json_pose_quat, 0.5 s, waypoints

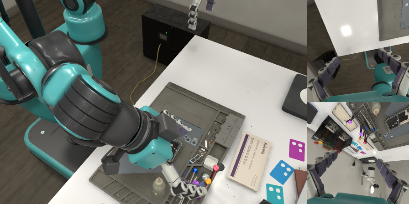R 701 -206 244, 47 41 -78, -67 74 -1, 116. L 482 288 202, 0 0 -100, 0 -100 0, 116. Camera 761 -431 704, -34 52 -78, 84 54 -1
{"right": {"position": [0.701, -0.206, 0.244], "rotation": [0.309, -0.342, 0.881, 0.112], "gripper": 0.116}, "left": {"position": [0.482, 0.288, 0.202], "rotation": [0.000, -1.000, 0.000, 0.001], "gripper": 0.116}}

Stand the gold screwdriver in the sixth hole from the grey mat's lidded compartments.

{"done": true}
